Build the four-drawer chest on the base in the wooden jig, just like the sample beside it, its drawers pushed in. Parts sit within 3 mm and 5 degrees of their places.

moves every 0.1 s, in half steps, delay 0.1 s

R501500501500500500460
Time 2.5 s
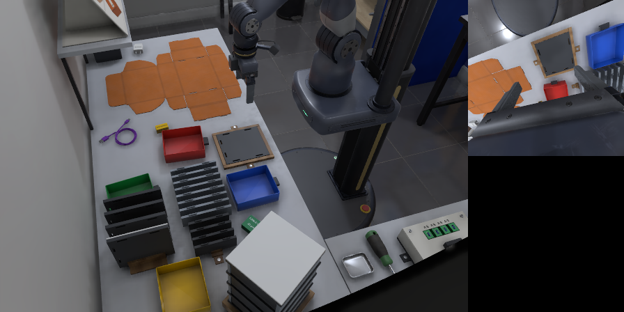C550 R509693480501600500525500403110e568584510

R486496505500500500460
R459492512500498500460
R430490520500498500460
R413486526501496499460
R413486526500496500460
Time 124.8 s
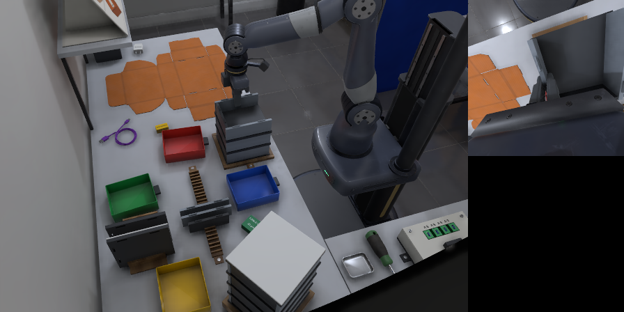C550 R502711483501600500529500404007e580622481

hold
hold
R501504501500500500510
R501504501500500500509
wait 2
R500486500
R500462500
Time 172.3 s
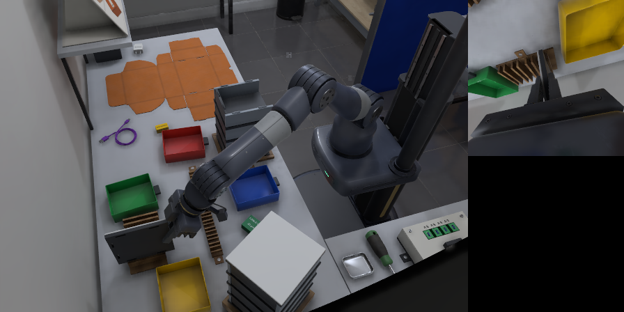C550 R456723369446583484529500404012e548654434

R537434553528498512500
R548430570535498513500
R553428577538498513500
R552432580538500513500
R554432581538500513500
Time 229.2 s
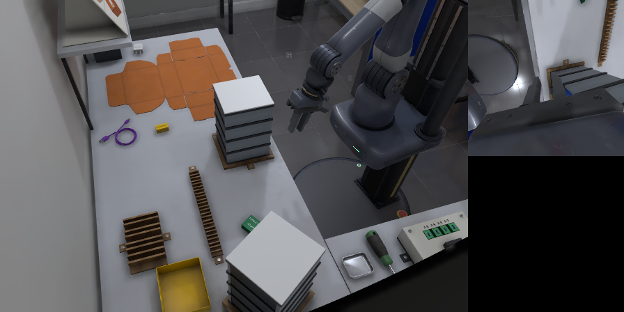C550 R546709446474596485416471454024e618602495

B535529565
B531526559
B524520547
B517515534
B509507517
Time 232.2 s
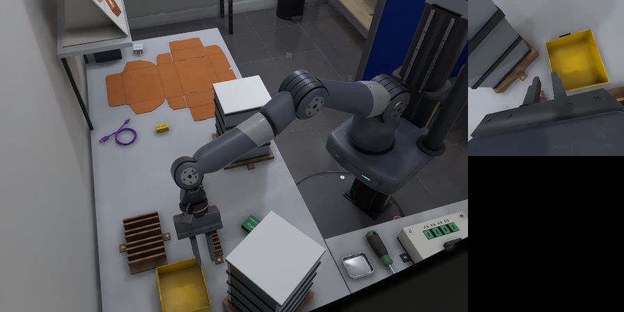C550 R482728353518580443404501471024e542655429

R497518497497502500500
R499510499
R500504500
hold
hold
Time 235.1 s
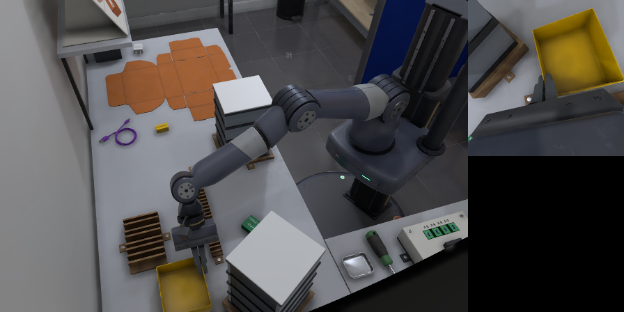C550 R480739352518578441404501472002e538665427

R477436536497486506500
R479434559496478507500
R489432578496470507500
R506438592497464506500
R520448598500460506500
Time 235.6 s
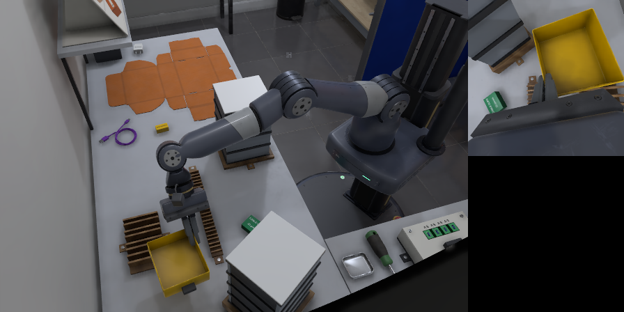C550 R476722367525578442411495454002e537660434

R532462602501458504500
R541474605501456504500
R548484607501452501500
R552492605504448501500
R558502606504444501500
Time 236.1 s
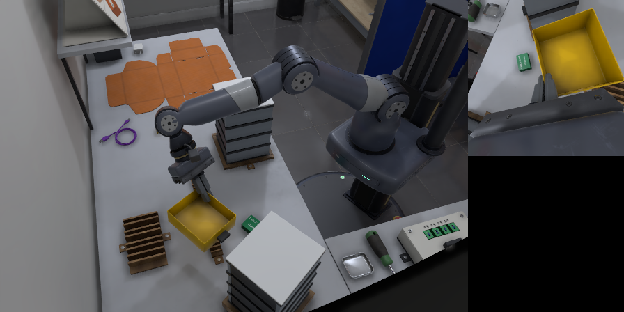C550 R485714394543579457437492423002e538649445

R562510604506444500500
R565524599507442499500
R565536593507438499500
R561548577506438497500
R560562567507438496500
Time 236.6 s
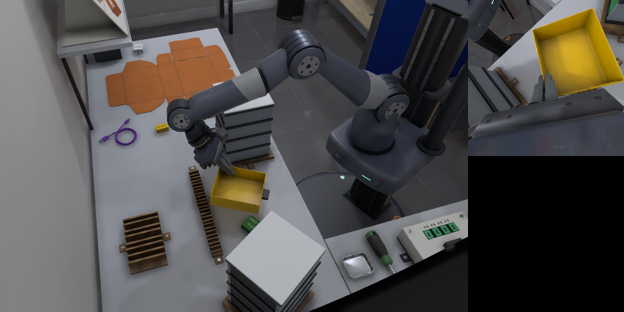C550 R501720420558581488485496401002e542641450

R553574549507442496500
R543578533506446494500
R528568517504464496500
R513552507501484499500
R506532503
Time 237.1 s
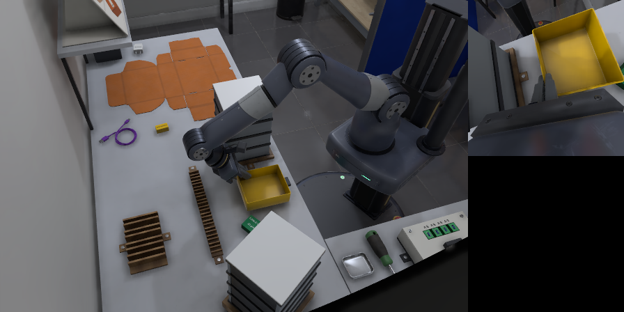C550 R511738430560578517528500404002e541644444

R503516500
R503504500500500500500
R501500501
hold
hold
R501500501500500500514
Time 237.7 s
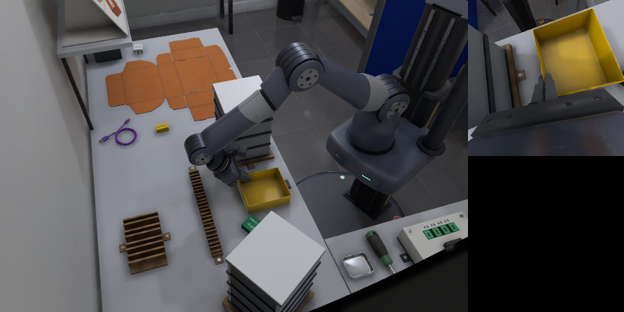C550 R512742430560578518529500404002e540646444

hold
hold
hold
R493488498
R477468494
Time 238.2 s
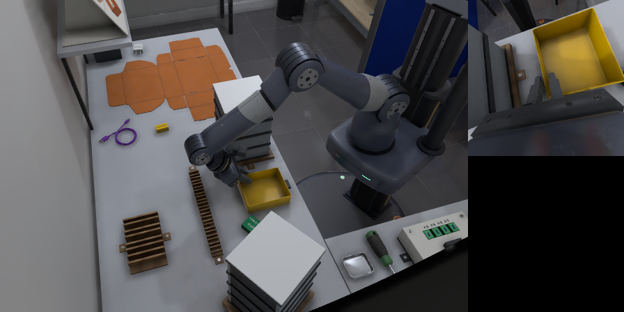C550 R512742430560578518529500404016e540646444

R472456491500502500520
R478460491501508501500
R489466491503520506500
R504470490505536511500
R521470490507548516500
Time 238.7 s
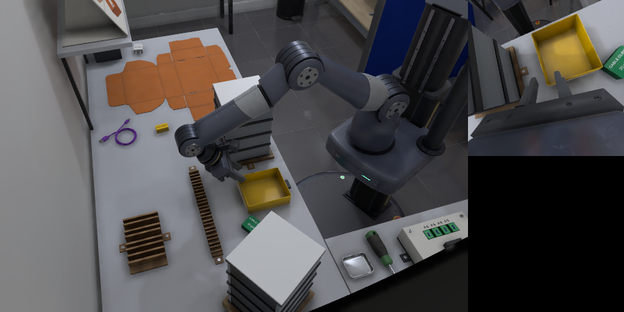C550 R506732427559579513518502402036e540646444

R535470493507554516500
R545472498507556516500
R554476501505558514500
R559480504505558514500
R562486504505558514500
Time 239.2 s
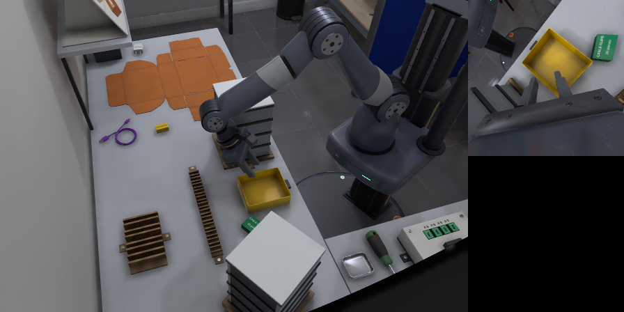C550 R517726426548587490467508406036e553628452

R564490505505560514500
R561496505504558513500
R556502507504558513500
R551510506505558511500
R541514505504556510500
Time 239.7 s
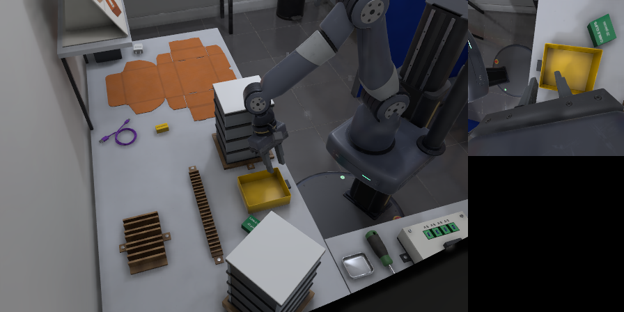C550 R533725427526593474421504439036e574612459

R530518502503552509500
R520522500503540506500
R511524497503522503500
R504520496501510501500
R501514496
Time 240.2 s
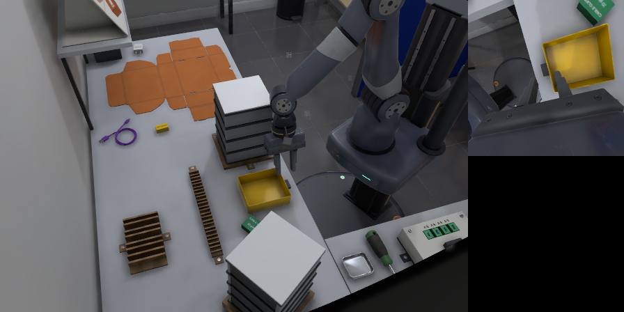C550 R539731427510595470405501470036e583608461

R501508499
R503504500500500500500
R501500501
hold
hold
hold
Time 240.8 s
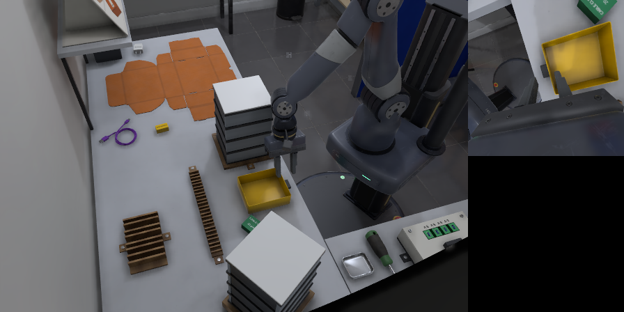C550 R540732427510595470404501471036e582609460

hold
R500500500
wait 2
R500500500
hold
R500504500
R503522494
R506540489
R506546486
R506542489
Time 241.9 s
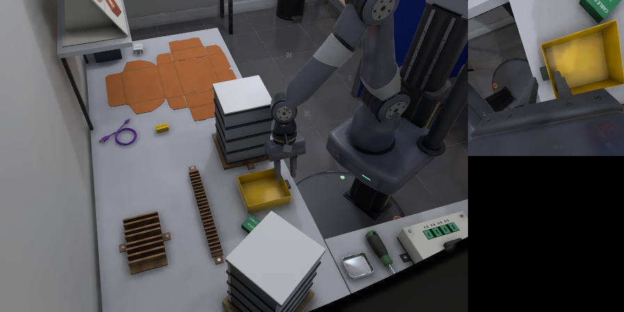C550 R540737425510595470404501471036e578610458

R503528494
R500514497
R501504499
hold
hold
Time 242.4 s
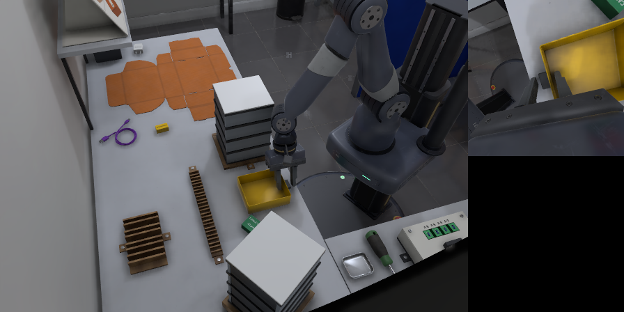C550 R541744424510595470404501471036e572614455

R500498500500500500464
hold
hold
hold
hold
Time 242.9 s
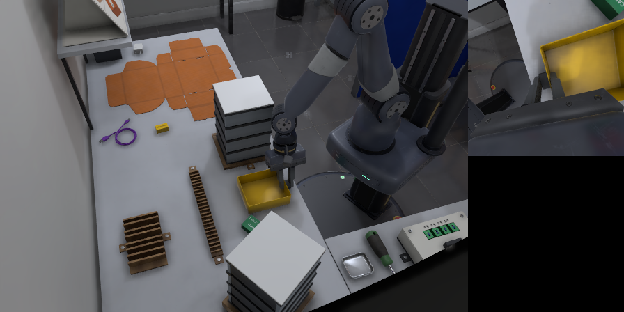C550 R541743423510595470404501471020e572613455

hold
R501496501
R503480503
R508460506497500500500
R525444515496498499500
R541438525493494496500
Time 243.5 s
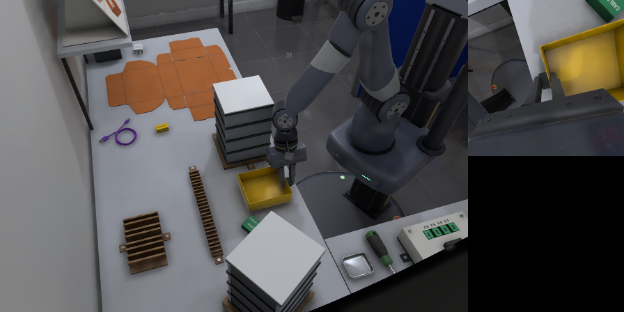C550 R542739424510595469404501471020e576611457

R555434536490492496500
R562434543490492496500
R566438551490494496500
R566446556492494497500
R564458563493496496500
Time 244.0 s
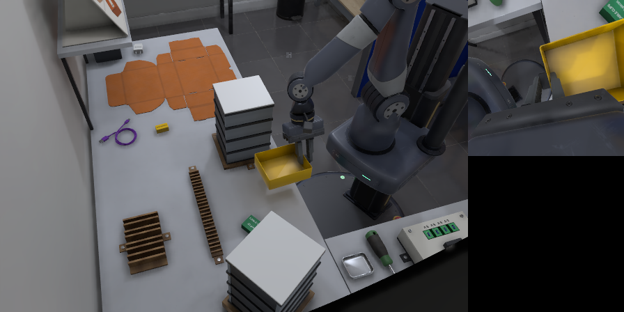C550 R556722434515592462406501465020e599603467

R563464570494496497500
R558474574496498499500
R555480583497500500500
R544486588499502501500
R533488591501504504500
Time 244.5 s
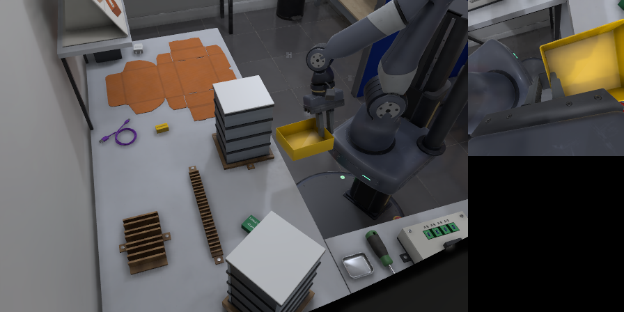C550 R572713453516589457407500464020e622603468

R516486591504508507500
R497482586508510509500
R473472576511512511500
R457460564513514513500
R450458546511514511500
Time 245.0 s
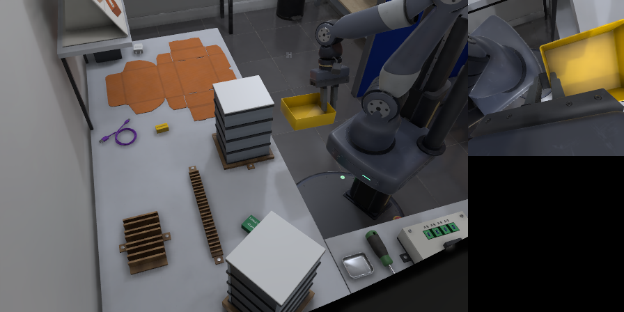C550 R574708475506591460404494471020e626603462

R453464529510510510500
R464482512504506507500
R477498502
R483506497501502501500
R484506498
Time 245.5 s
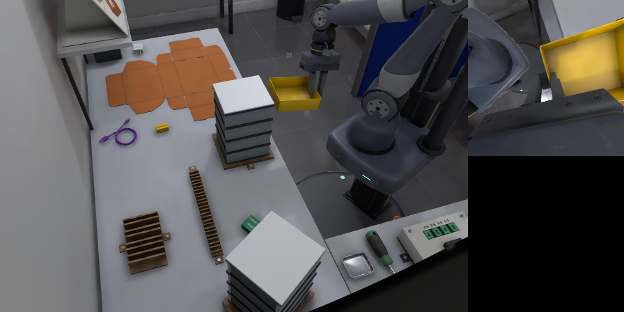C550 R564702482496594466403488478020e626603462

R490504498
R497502500499500501500
R500500500
hold
hold
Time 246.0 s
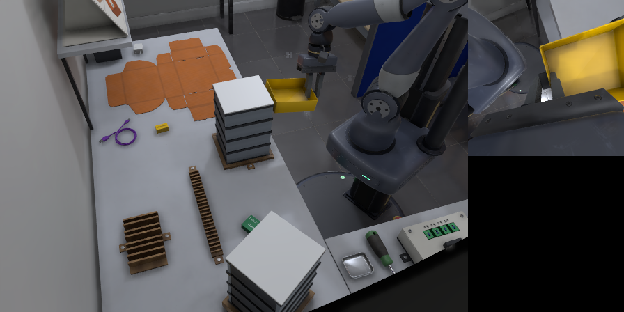C550 R562703482496594466403488479020e624603463

R496500499
R490500498501500501500
R487500498
R489500497
R492502497
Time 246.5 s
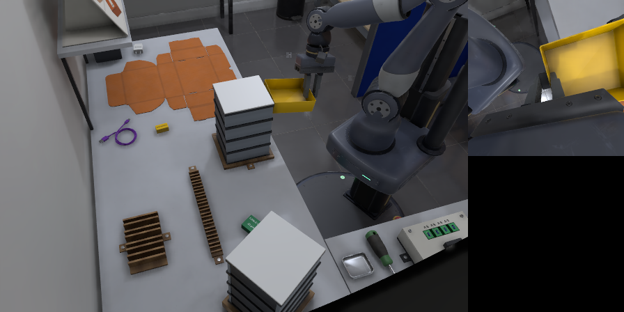C550 R560703481495594467403488479020e624603463

R496504499
R497500497500498497500
R496494496502498493500
R490482501504494487500
R486476508504490485500
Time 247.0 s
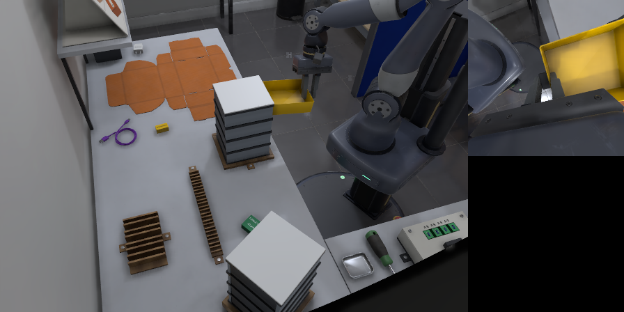C550 R559702480499595468403491477020e622603465

R489484508502492487500
R496494504500496494500
hold
hold
hold
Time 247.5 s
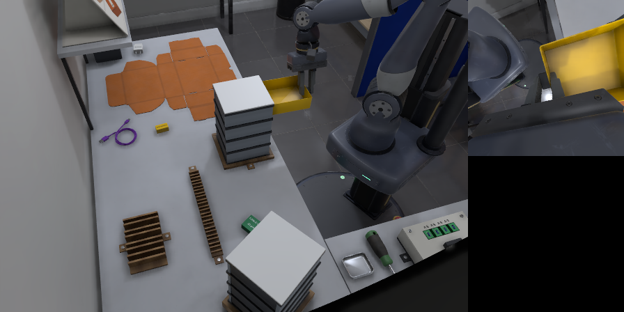C550 R557699482508595469404499472020e618602468

R480498497500498500500
R460496494501498499500
R442498486
R435500482
R441500482
R452500485500500500516
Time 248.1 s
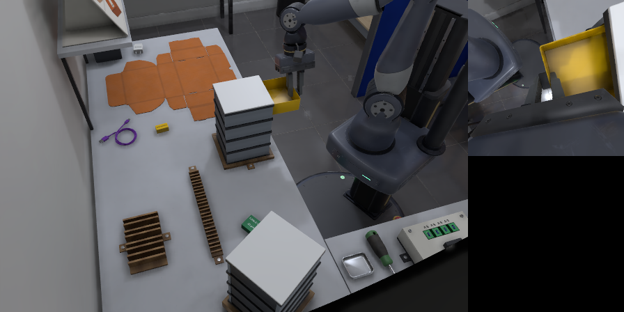C550 R546699479509595470404500471020e610602471

R475500491
hold
R500500500
R501498501
R501480501
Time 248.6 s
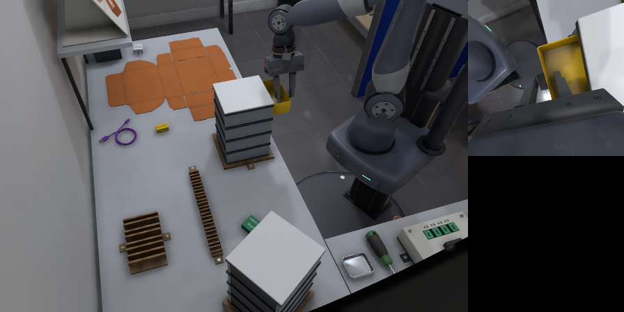C550 R540699477509595470404500471036e605603473

R500462500
R503452500500500503500
R510452502498502507500
R530472508494506520500
R548494515490510530500
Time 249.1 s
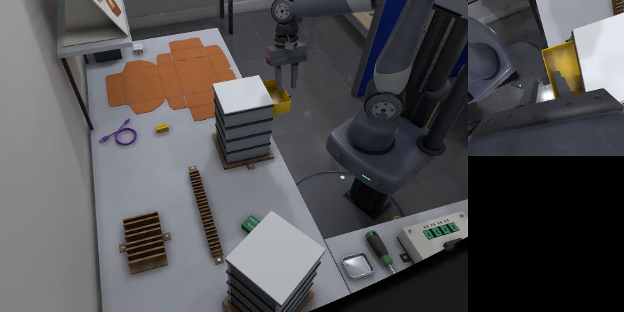C550 R541690477507595470404498472036e611602471

R552510516490512532500
R542522512491510528500
R525542506494506517500
R506556503498502507500
R482546495
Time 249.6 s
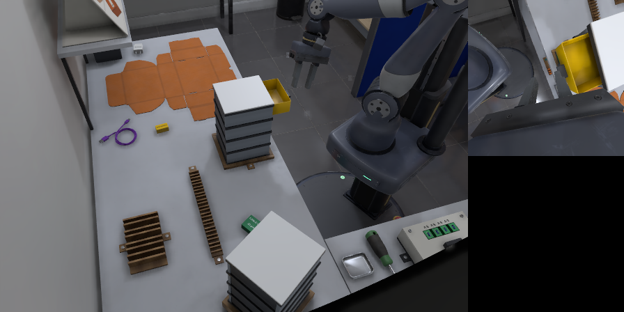C550 R552694480480591462406472481036e626603462

R459522489500500500500
R445506484
R442500484
R449500485
R461500488
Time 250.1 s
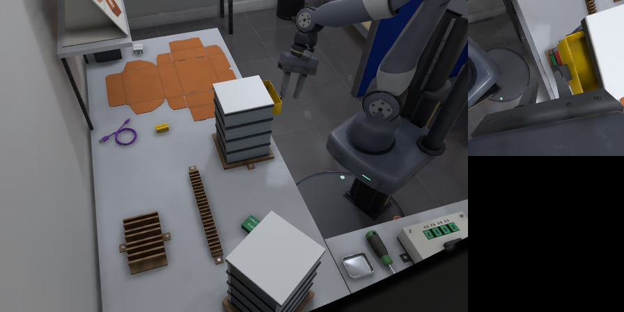C550 R542700478480590462406471481036e617602468

R472500491
R485498496
hold
hold
hold
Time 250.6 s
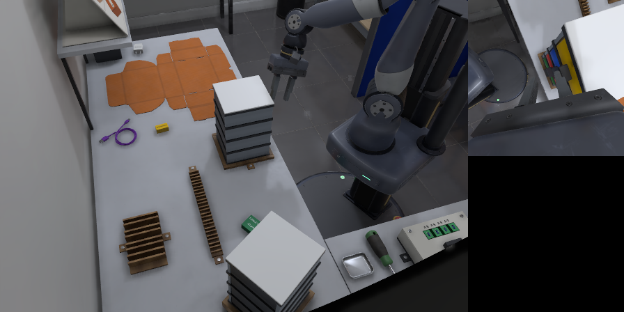C550 R535700476480590462406471481036e613602470

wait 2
R511484503
R523466506500500500534
R525444509
R524428507
R521420507
